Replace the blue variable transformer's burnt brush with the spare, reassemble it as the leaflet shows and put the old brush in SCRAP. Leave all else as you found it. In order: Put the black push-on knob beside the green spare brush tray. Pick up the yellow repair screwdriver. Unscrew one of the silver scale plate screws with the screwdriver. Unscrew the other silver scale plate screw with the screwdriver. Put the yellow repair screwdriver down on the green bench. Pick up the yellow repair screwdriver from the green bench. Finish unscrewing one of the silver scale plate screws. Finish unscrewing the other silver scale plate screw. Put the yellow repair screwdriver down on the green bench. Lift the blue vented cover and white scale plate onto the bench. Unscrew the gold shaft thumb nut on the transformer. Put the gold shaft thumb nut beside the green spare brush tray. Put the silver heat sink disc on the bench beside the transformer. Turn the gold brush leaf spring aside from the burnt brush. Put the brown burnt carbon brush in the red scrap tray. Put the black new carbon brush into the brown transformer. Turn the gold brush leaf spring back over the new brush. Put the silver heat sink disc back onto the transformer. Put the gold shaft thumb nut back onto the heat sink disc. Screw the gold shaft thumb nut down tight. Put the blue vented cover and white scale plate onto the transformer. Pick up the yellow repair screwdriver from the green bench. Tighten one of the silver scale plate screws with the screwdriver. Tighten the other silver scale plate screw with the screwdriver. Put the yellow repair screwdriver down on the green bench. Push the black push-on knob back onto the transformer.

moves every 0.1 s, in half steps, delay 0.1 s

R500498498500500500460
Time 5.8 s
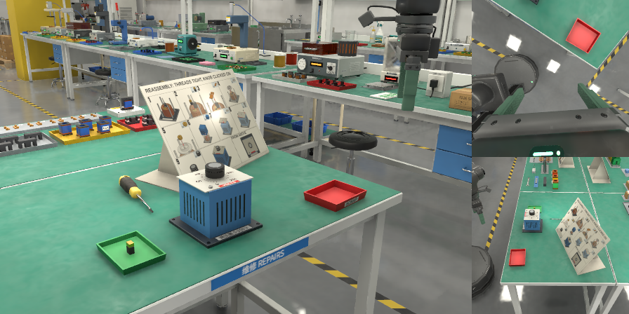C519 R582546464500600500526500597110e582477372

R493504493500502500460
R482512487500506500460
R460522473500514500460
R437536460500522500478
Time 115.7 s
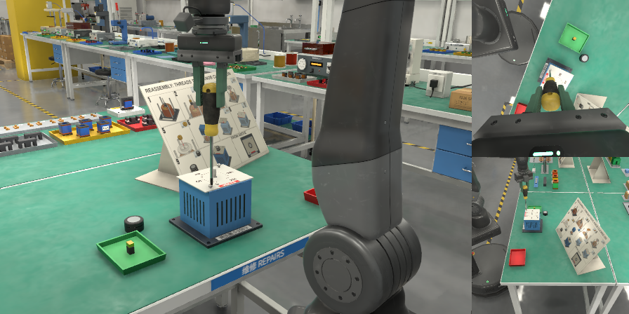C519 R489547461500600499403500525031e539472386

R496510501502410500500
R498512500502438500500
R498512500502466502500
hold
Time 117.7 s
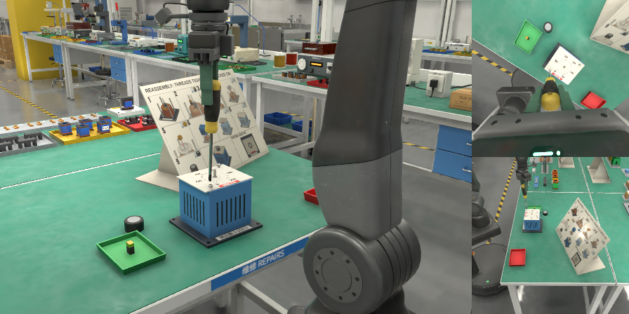C519 R488545461500600501529499596031e540472385

R500498498500614500500
R498500498500614500500
R498500498500616502500
R500498500500616502500
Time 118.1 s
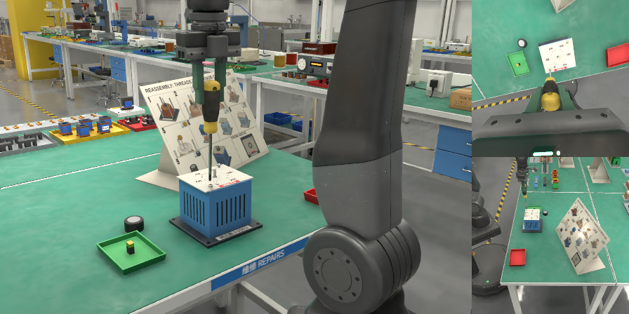C519 R488545461500600501591500542031e540472385

R500498500500614500500
R498500500500614500500
R498500500500614500500
R500504500500614502500
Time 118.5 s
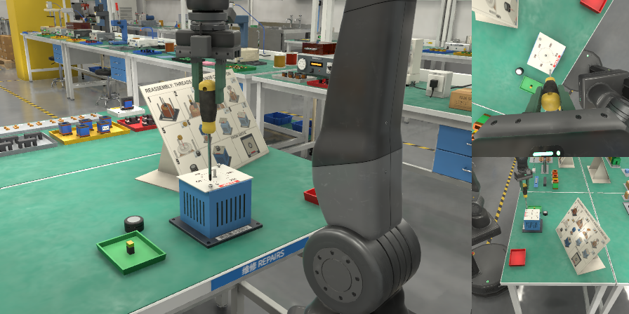C519 R488545461500600500591500458031e540472385

R500508498500608502500
R500512498500574500500
R500514500500538500500
R500510500500530500500
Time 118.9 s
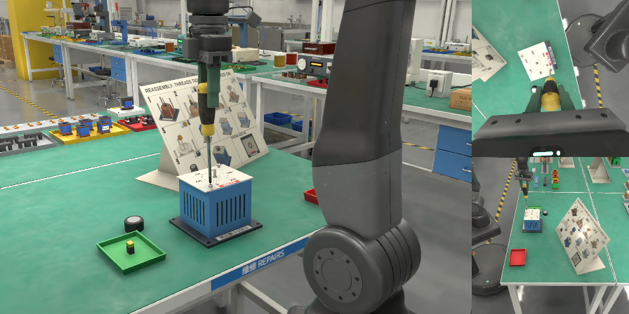C519 R488547461500600500540500408031e539472385

R500510500500544500500
R500510500500574500500
R500510500500596500500
R500510500500584500500
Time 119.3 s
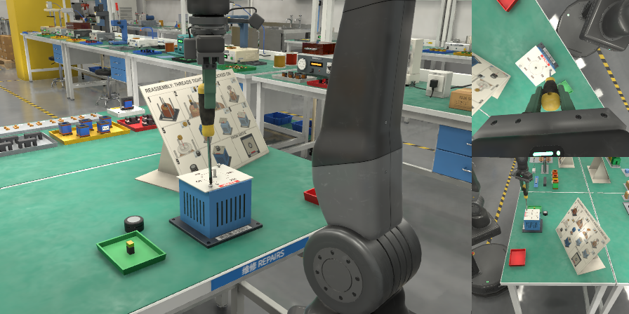C519 R488547461500600500504500400031e539472385

R498510500500556500500
R498510500500512500500
R498508500500468500500
R498508500500426500500
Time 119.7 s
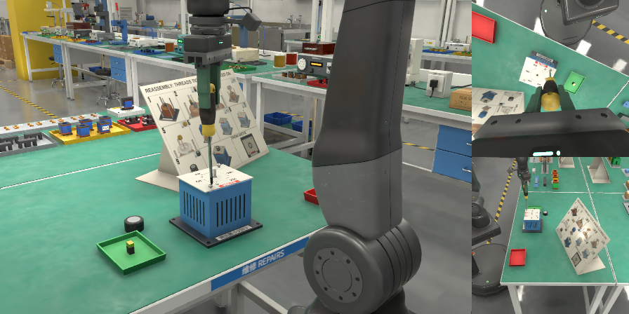C519 R488547461500600500464500407031e539472386

R498508498500396500500
R500508498500382500500
R500508498500380500500
R500508498500382500500
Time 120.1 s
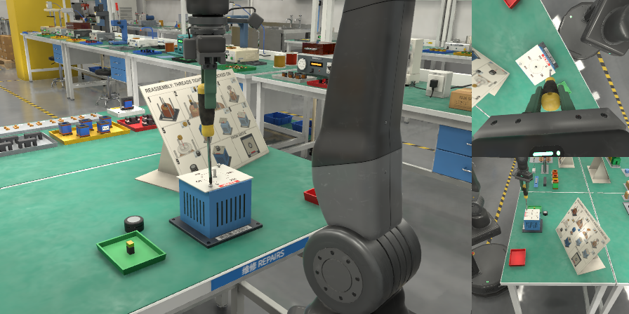C519 R488547461500600500530500405031e539472385

R500508498500380498500
R500508498500380498500
R502508500500380498500
R502508500500380498500
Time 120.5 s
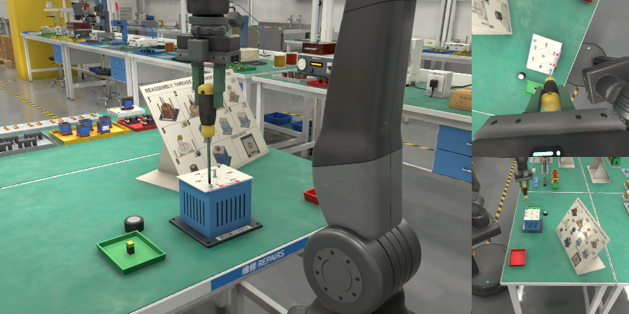C519 R488547460500600500592500462031e540472385

R502508500502380498500
R502510500502380498500
R502510502502380498500
R502510502502382498500
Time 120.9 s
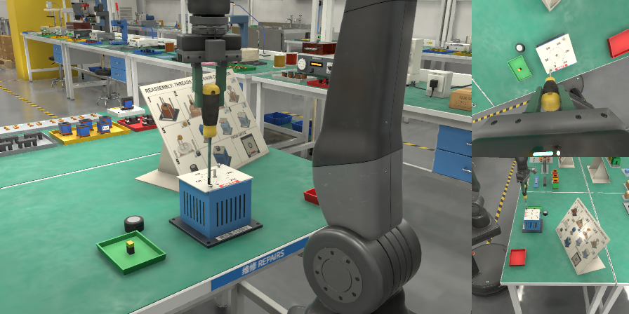C519 R488547460499600500588501547031e540472385

R502510502502382498500
R502510502504380499500
R500510502504380499500
R499510504504380499500
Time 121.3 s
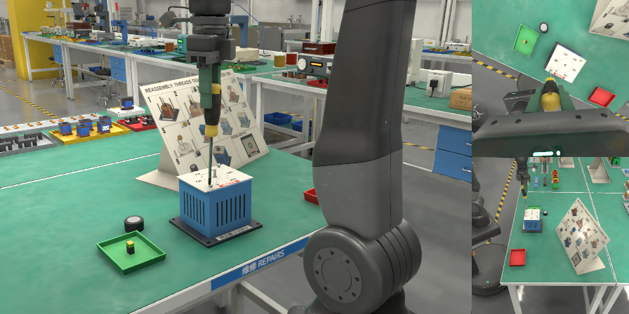C519 R489547460499600499521501598031e540472385

R499510504502380498500
R499510504502380500500
R498510502504380501500
R498510502504380501500
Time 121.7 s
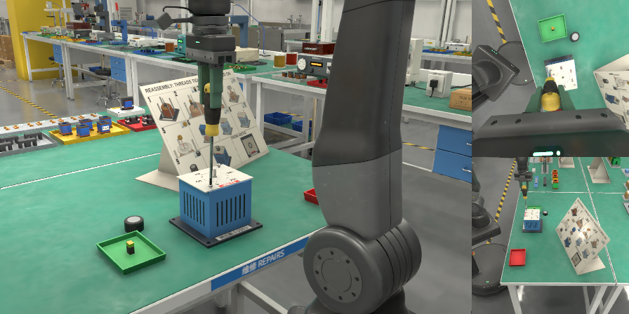C519 R489547461500600499438501579031e539473386

R498510502504380501500
R498510502502380500500
R498510502502386500500
R498510502502410500500
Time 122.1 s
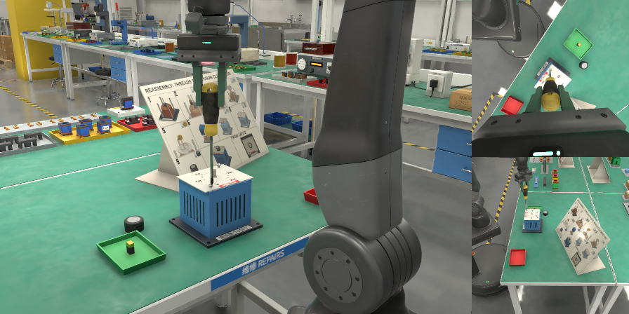C519 R489546461500600500400500503031e539472386

R498510502502438500500
R498510502502468500500
R498510500502488500500
hold
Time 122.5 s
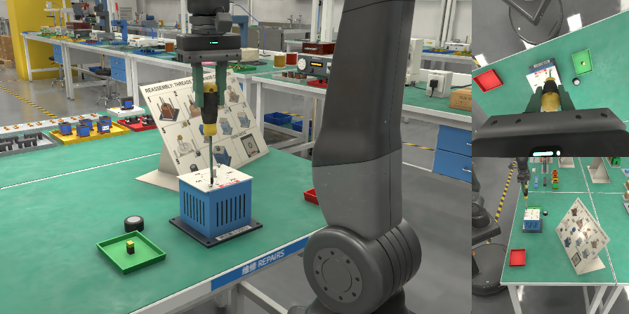C519 R488546461500600500410500457031e539473386

hold
R500502502500504502500
R500494502500516502500
R498490500502554500500
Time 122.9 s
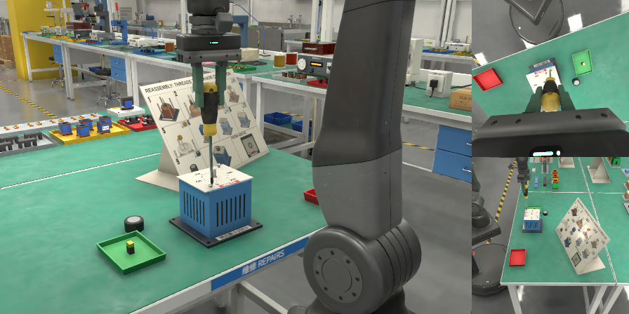C519 R488546461500600500410500457031e539473386

R500488498500592500500
R500492498500610500500
R502498498500614500500
R500500498500616500500
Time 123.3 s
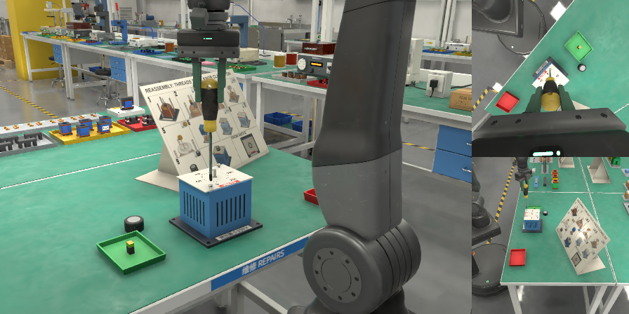C519 R488545461500600500401500515031e540473385

R500500498500616500500
R500498498500614500500
R501498496500614500500
R500500498500614500500
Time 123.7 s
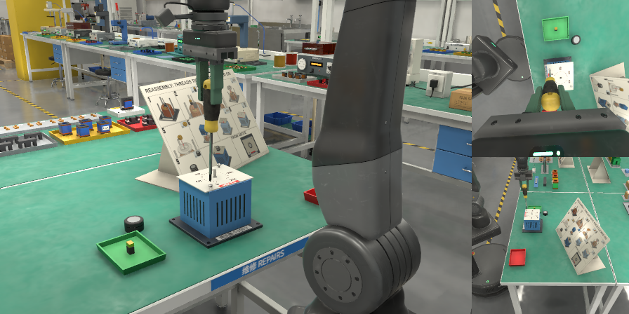C519 R488545461500600500447500584031e540472385

R500500498500614500500
R500500498500614500500
R500498498500614502500
R500498498500616502500
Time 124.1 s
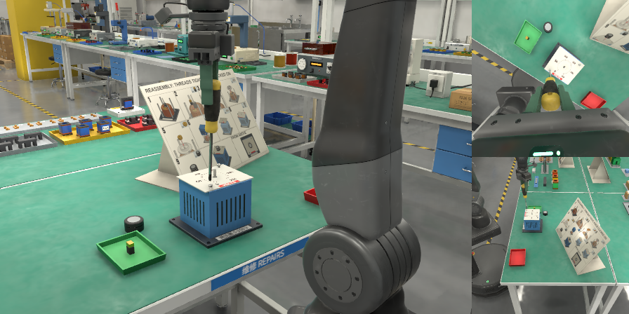C519 R488545461500600500528499596031e540472385

R500498498500616500500
R498500498500614500500
R498500498500614500500
R500500498500614502500
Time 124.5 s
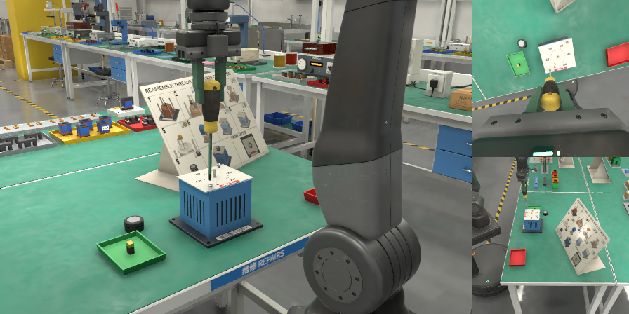C519 R488545461500600500591500541031e540472385

R500498500500614502500
R500498500500614500500
R498500500500614500500
R498504500500616500500
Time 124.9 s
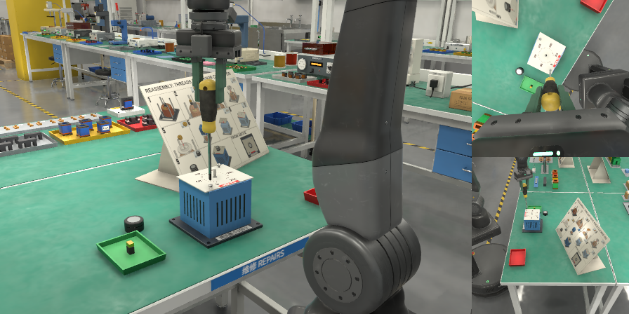C519 R488545461500600500591500458031e540472385

R500508500500608502500
R500512500500572500500
R500514498500538500500
R500510498500532500500
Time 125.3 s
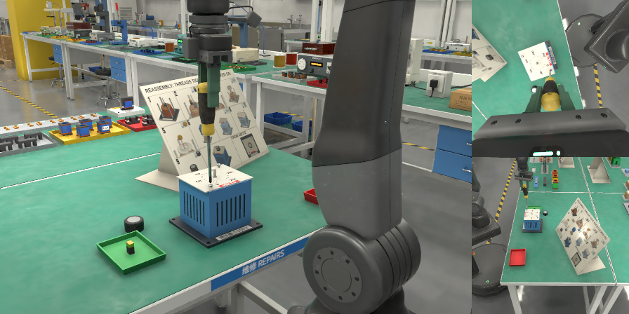C519 R488546461500600500540500408031e539472385

R500510498500544500500
R498510500500574500500
R498510500500596500500
R500510500500584502500
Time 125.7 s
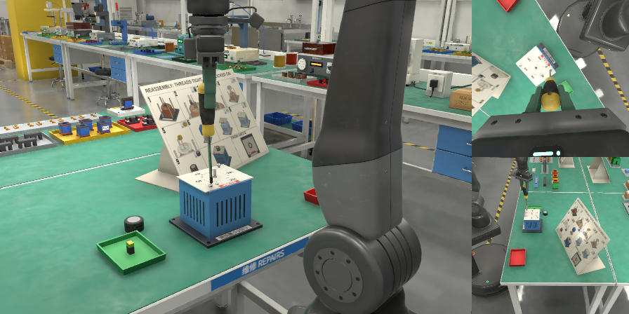C519 R488546461500600501504501400031e539472385

R500510500500554502500
R498510500500510502500
R496508499500468500500
R498508500500428500500
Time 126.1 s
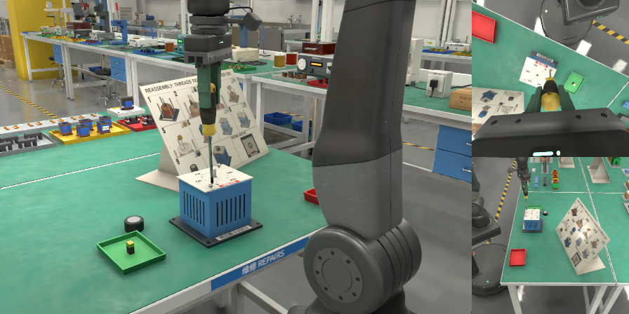C519 R488546461500600500464500407031e539472385

R498508500500398502500
R498508498500384502500
R498508498500380500500
R500508498500380500500
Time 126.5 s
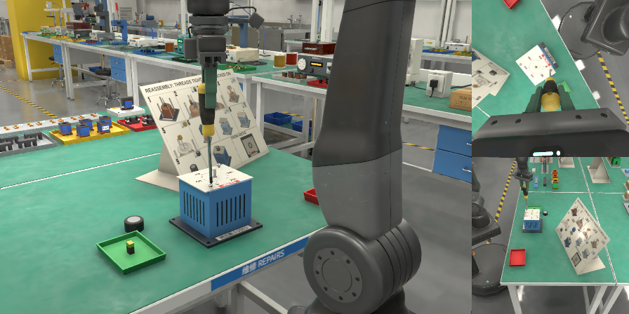C519 R488546461500600500529500404031e539472385

R500508498500380500500
R500508498500380498500
R500508498500380498500
R502508500500380498500
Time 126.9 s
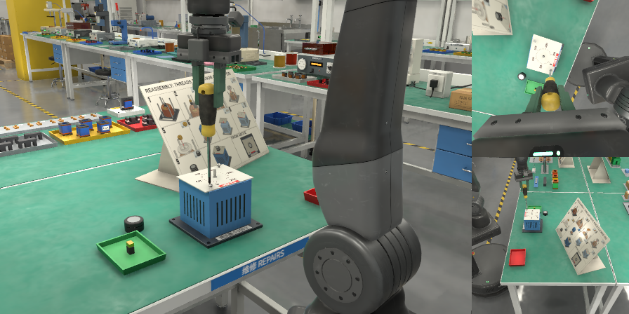C519 R488546460499600500592501462031e540472385

R502508500500380498500
R502510500502380498500
R502510500502380498500
R502510502502380498500
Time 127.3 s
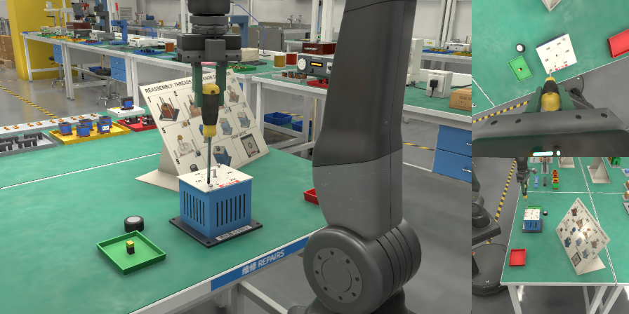C519 R488546460499600500589501547031e540472385

R502510502502380498500
R502510502504382499500
R500510502504382499500
R499510504504380499500
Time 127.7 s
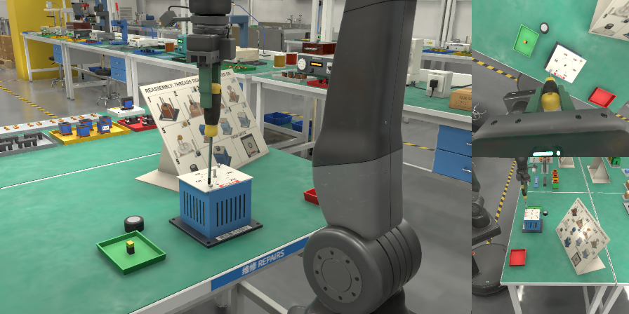C519 R489546460499600499521501598031e540472385

R499510504504380499500
R499510504504380501500
R497510504504380501500
R497510504504380501500
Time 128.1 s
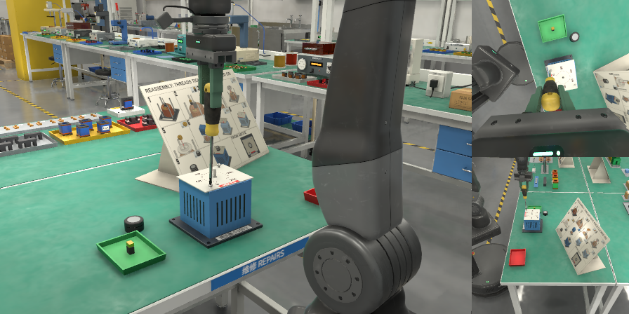C519 R489546461500600499439501579031e539472386

R497510504504380501500
R498510502504380501500
R496510501504384501500
R498510502502410502500
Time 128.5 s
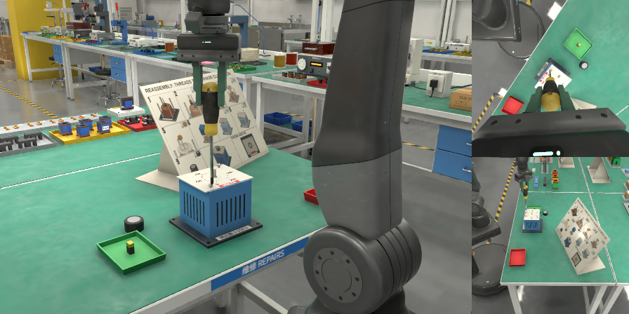C519 R489546461500600499400500503031e539473386

R498510502502440502500
R498510502502468502500
hold
hold
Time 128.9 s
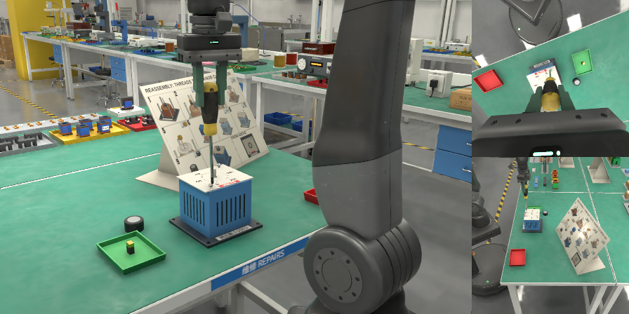C519 R489546461500600500410500457031e539473386

R498502502502504500500
R498494500502516500500
R498490500502554502500
R500488498500592502500
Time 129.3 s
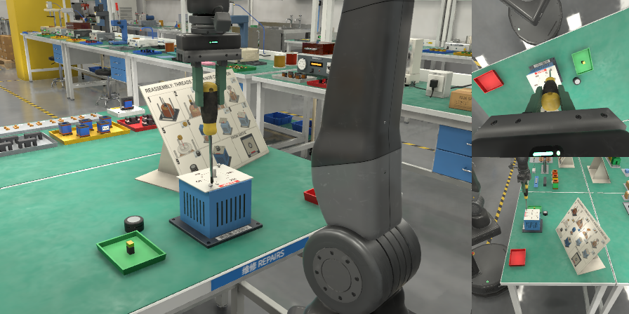C519 R488546461500600500408500462031e539473386

R502492498500610500500
R500498498500614500500
R500500498500614500500
R500500498500614500500
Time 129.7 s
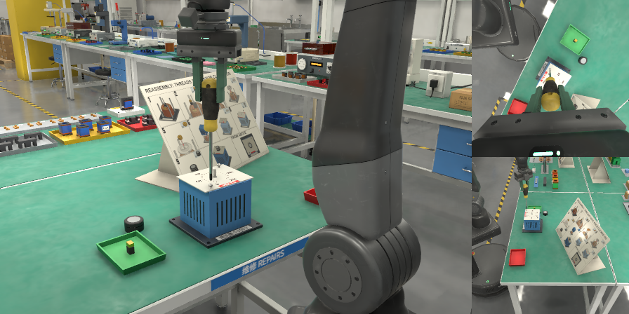C519 R488545461500600500407499536031e540472385

R500498498500614500500
R500498498500614500500
R500498498498614500500
R500500498498616500500
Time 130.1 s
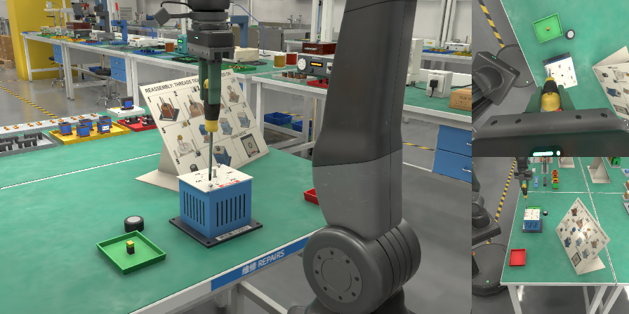C519 R488545461500600501466499594031e540472385

R500500498500616500500
R501500496500614500500
R501500496500614500500
R500500498500614500500
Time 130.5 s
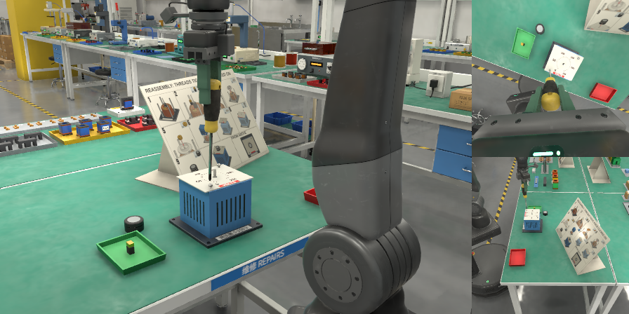C519 R488545461500600500549500587031e540472385

R498498500500614500500
R498498500500614502500
R498500498500616502500
R500500498500616500500
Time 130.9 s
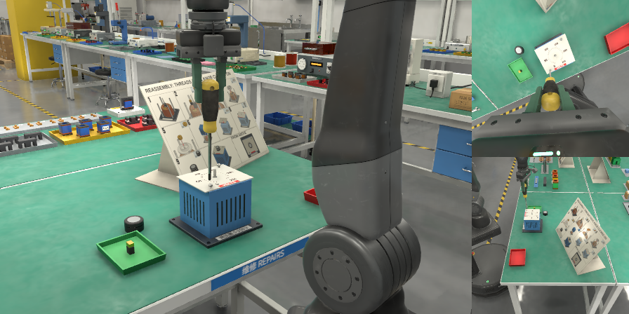C519 R488545461500600500598500521031e540472385

R500498500500614500500
R500498500500614500500
R500502500500614500500
R500508500500608500500
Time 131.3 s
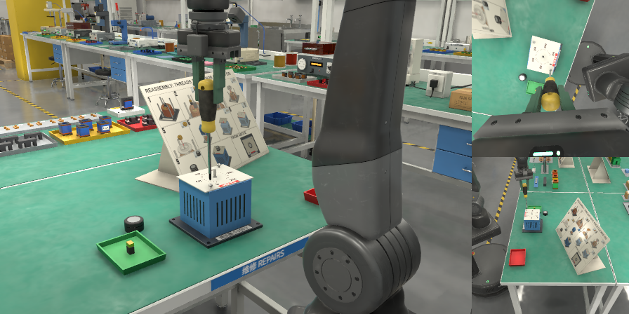C519 R488545461500600500580500439031e540472385

R500514500500574500500
R500514498500538500500
R498510498500530500500
R498510500500544500500
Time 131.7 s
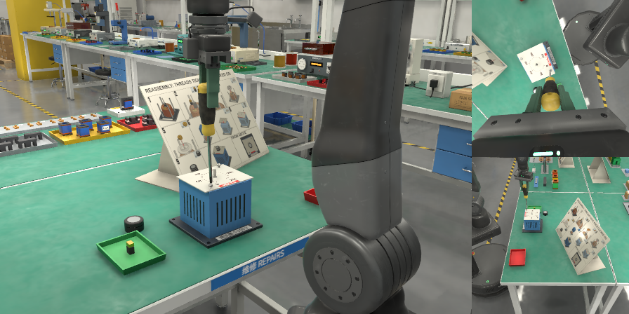C519 R488546461500600500535500406031e539472386

R498510500500574500500
R500510500500596502500
R500510500500584502500
R498510502500554502500
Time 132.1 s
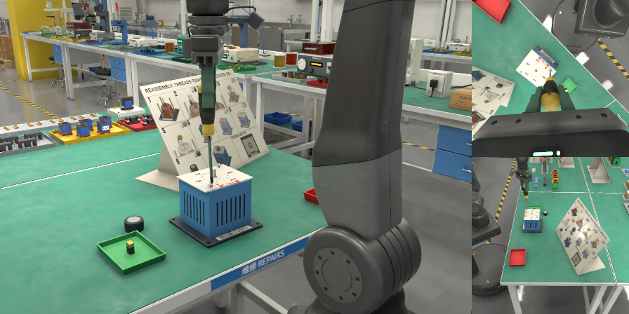C519 R488546461500600500484500401031e539472386

R496510499500510500500
R496508499502468500500
R498508500502428502500
R498508500500398502500
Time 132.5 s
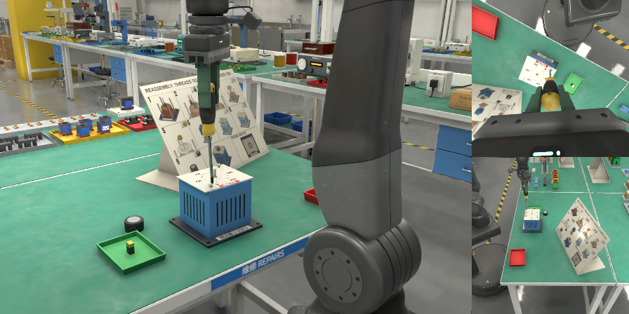C519 R488546461501600500472500404031e539473386

R498508500500384500500
R498508498500380500500
R500508498500380500500
R500508498500380500500
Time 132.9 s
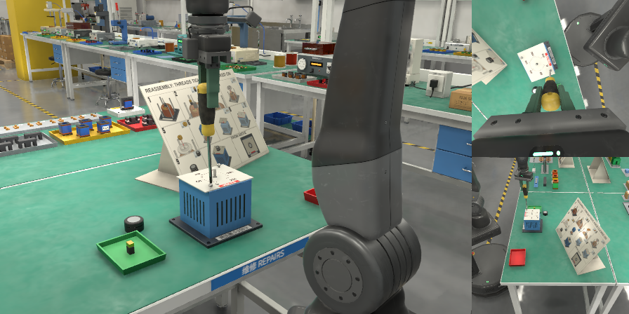C519 R488546461500600500549500413031e539472385

R500508498500380500500
R500508500500380500500
R502508500500380498500
R502508500500380498500
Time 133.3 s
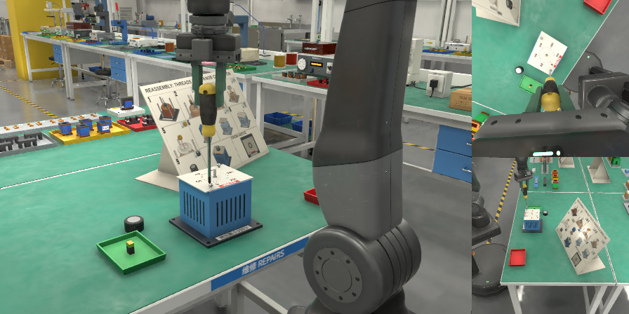C519 R488546461499600500598501482031e540472385

R502508500502380498500
R502508500502380498500
R502508500502380498500
R502508502502380498500
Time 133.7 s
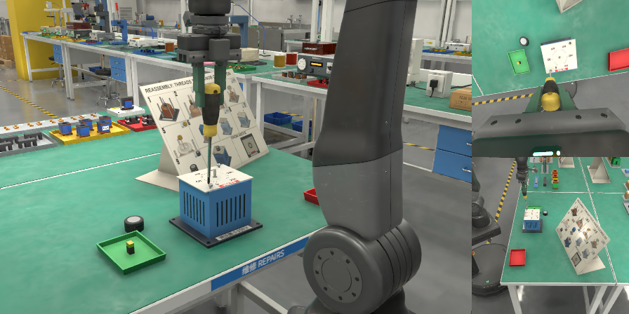C519 R488546460499600500576501565031e540472385

R502508502502382498500
R500508502504382499500
R500508502504380499500
R499508504504380499500
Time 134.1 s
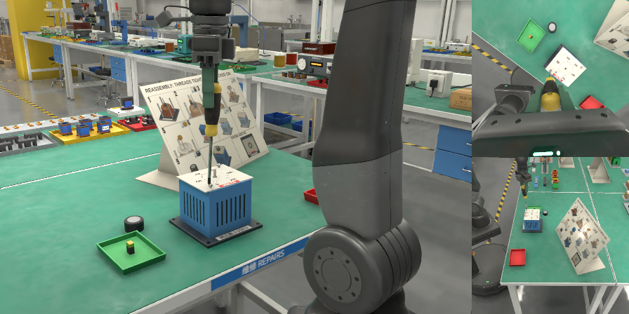C519 R488546460499600499500501600031e540472385

R499508504504380499500
R499508504504380501500
R499508504504380501500
R497508504504380501500
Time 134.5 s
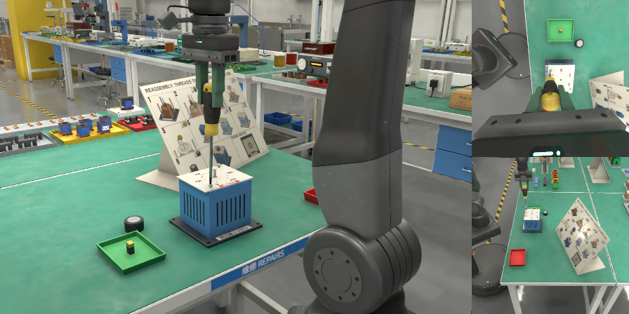C519 R489546461500600499423501564031e539473386

R498508502504380501500
R498508502504386501500
R498508502504410501500
R498508502502438500500
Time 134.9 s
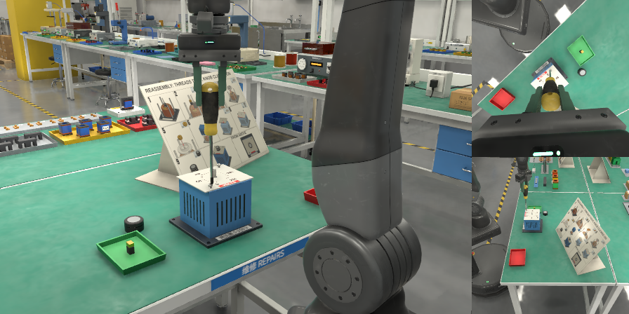C519 R489546461500600499401500483031e539473386

R498508502502466500500
hold
hold
R498502502502498502508
